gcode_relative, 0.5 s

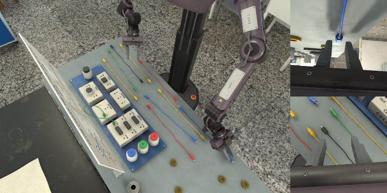R 365 -145 149, 46 28 -84, 52 -86 0, 46. L 540 545 28, 26 74 -63, -94 33 1, 23. Base. Camera 1013 349 1046, -44 -28 -85, -55 84 1

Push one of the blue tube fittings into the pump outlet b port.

T1 G91 G1 X-0.3 Y-0.1 Z0.2
T2 G91 G1 X0.8 Y3.6 Z-11.2
